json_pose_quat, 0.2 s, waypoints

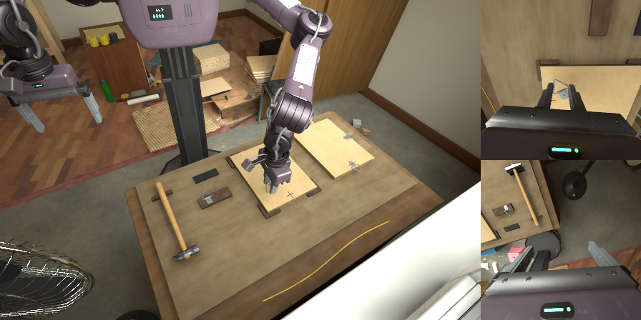R 425 -287 347, 0 0 -100, 0 -100 0, 110. L 560 179 94, 0 0 -100, -99 -11 0, 30. Base. Camera 945 -49 716, -62 21 -76, 29 96 2
{"right": {"position": [0.425, -0.287, 0.347], "rotation": [0.001, -1.000, 0.000, 0.001], "gripper": 0.110}, "left": {"position": [0.560, 0.179, 0.094], "rotation": [0.003, -0.745, 0.667, -0.001], "gripper": 0.030}, "base": [0.000, 0.000, 0.000]}

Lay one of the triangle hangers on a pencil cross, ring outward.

{"right": {"position": [0.426, -0.287, 0.346], "rotation": [0.000, -1.000, 0.001, 0.001]}, "left": {"position": [0.569, 0.198, 0.094], "rotation": [0.002, -0.830, 0.557, 0.001], "gripper": 0.026}}
